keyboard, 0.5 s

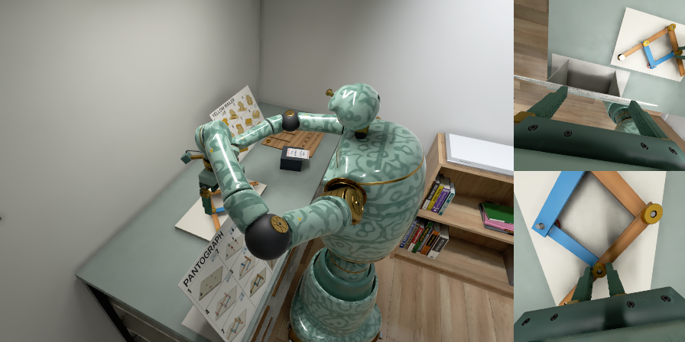R -108 874 975, -1 100 0, -95 -1 31, 24. L -106 592 609, 0 100 0, 43 0 90, 110. Base. Camera 937, 0 63 78, 100 -1 0

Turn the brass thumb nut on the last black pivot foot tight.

R> e59 x10
